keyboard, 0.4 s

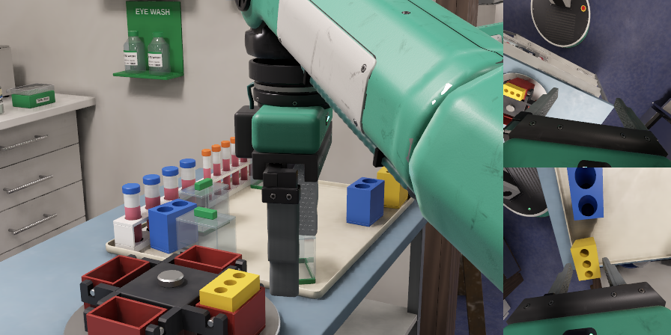R 286 401 1388, 1 100 1, -90 1 44, 59. L 32 221 521, 0 100 0, -20 0 -98, 110. Base. Camera 1354, -1 28 96, 100 2 0

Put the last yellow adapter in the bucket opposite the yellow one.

R> f12
